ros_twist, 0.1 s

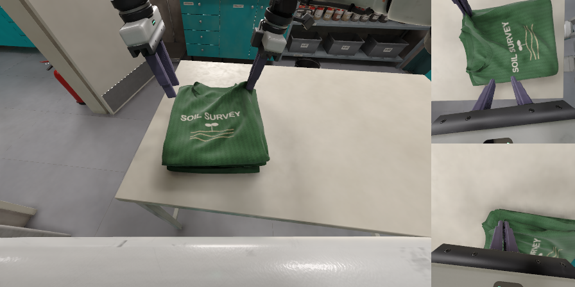R 616 -120 901, 0 18 -98, -100 1 0, 4. L 532 123 951, -1 -19 -98, -100 0 1, 45. Base. Head 0 55. Camera 142 0 1224, 57 0 -82, 0 -100 0

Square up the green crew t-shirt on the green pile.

right_twist: {linear: {x: 0.000, y: 0.000, z: 0.000}, angular: {x: 0.00, y: 0.00, z: 0.00}}
right_gripper: {position: 0.005}
left_twist: {linear: {x: 0.122, y: -0.005, z: -0.004}, angular: {x: 0.04, y: -0.01, z: 0.03}}
left_gripper: {position: 0.045}
cmd_vel: {linear: {x: 0.000, y: 0.000}, angular: {z: 0.00}}
head: {pan: 0.00, tilt: 0.00}
